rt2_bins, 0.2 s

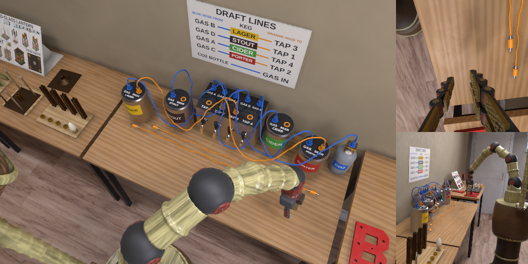R 497 -392 951, -2 -15 -99, 99 -14 0, 32. Base. Camera -8 -294 2242, 46 26 -85, 41 -91 -6

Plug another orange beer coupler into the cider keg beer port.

0 154 129 89 128 128 141 194 128 128 128
